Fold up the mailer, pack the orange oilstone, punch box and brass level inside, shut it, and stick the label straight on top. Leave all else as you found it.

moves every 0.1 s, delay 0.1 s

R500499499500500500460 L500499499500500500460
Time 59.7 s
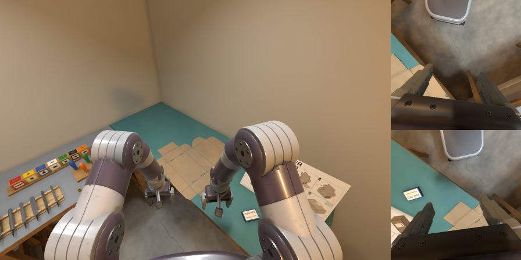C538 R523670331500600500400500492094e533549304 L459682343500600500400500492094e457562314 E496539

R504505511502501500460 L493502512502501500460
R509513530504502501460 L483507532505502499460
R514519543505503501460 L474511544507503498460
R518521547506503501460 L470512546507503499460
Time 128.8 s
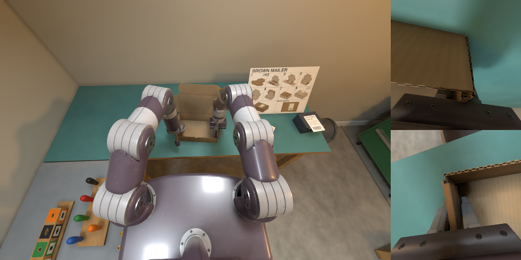C559 R534714367501595470400503506026e537601348 L471711382497587549400494504018e470594338 E498560

R498496500
R499498500500501501500
hold
hold
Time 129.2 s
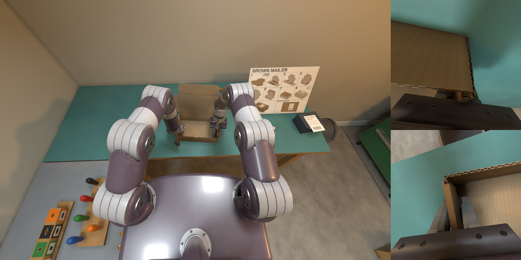C559 R533713367497595469400500507026e538599348 L471711382497587549400494504018e470594338 E498560

hold
hold
hold
R498499501
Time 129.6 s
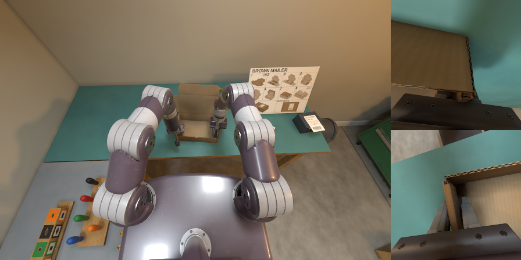C559 R533713367497595469400500507026e539599348 L471711382497587549400494504018e470594338 E498560

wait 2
R499500500
hold
L499504500501500499510
L502497500501502496500
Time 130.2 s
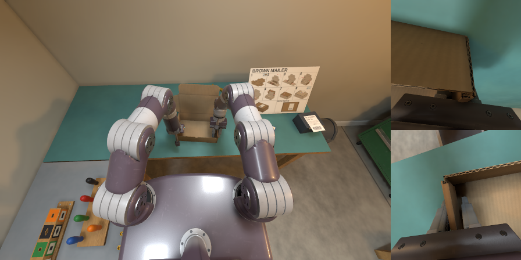C559 R533713367497595469400500507026e538599348 L471711382497587549400495504018e470594338 E498560

R500488504504500499500 L503484500500503495500
R501468510510500499500 L502467498497502497500
R501454514515500499500 L501455494494501499500
R501449516516500499500 L501452493493500500500
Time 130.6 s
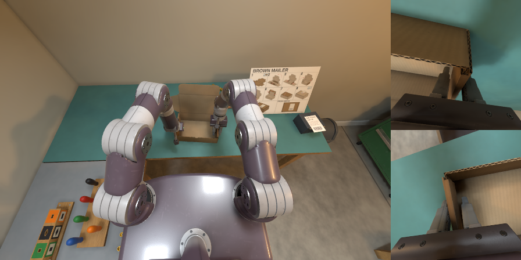C559 R534707369498597476400500507026e539592344 L473704380503589546400500506028e468586335 E498560

R500462514512499496500 L503464497494500500500
R497485511506499492500 L505484502496500500500
R495503507501500492474 L505501504498500500472
R497511503 L503510502
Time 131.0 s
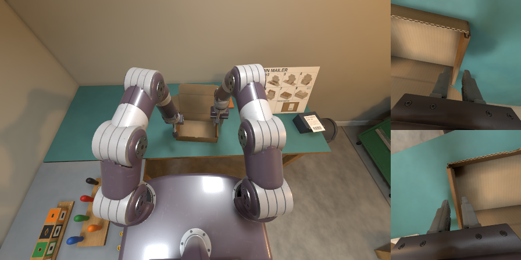C559 R533692376504600493400505506026e537577341 L474690381503592539400500506028e467573332 E498560

R499512499 L501511500
R500512498 L500510498
R500511498 L500511498
R500513498 L499515498
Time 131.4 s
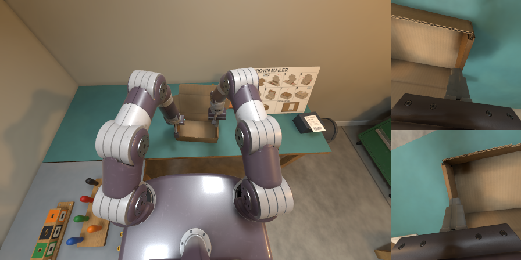C559 R532697377508599493401508506000e535581342 L474694381503592539400500506000e468577333 E498560

R500515498 L499517498
hold
hold
hold
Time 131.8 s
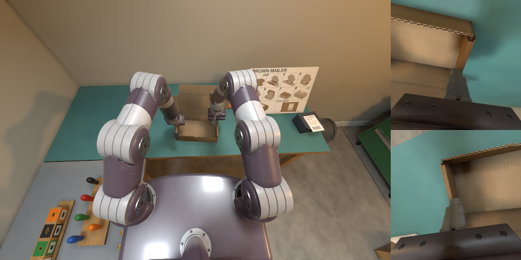C558 R532698379508600495401508507000e534583344 L474695383503591541400500506000e468578336 E498560

hold
hold
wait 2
R500505498 L499507498
R500491498 L499493498
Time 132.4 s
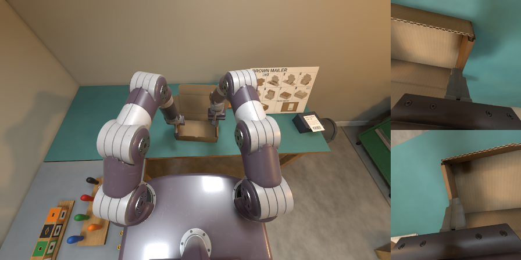C558 R532698379508600495401509507000e534582344 L474694383503591541400500506000e468578336 E498560

R500484498 L500486498498500500500
R500487498 L500487498
hold
hold
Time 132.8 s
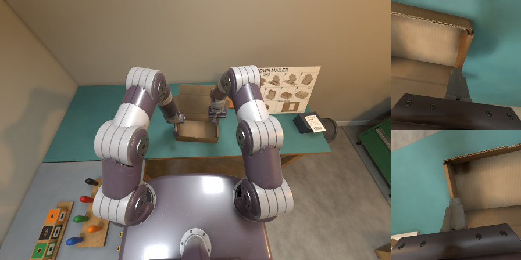C559 R533693376508599493401508506000e535578340 L475691380502592539400500506000e468573331 E498560

hold
R500500500
hold
R501499499 L500500500
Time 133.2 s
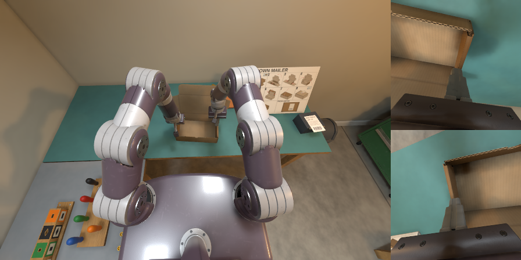C559 R533693376508599492401508506000e535578340 L474691380503592539400500506000e468573332 E498560

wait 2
R500500499
hold
R500501499500500499500
R499505499
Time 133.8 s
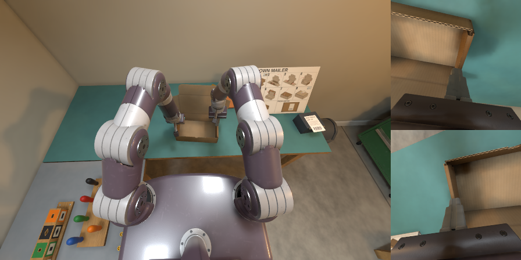C559 R533693376508599493401508506000e535578340 L475691381502592539400500506000e468574332 E498560

R498510499500500498500
R499512499
R500512499
R500512499
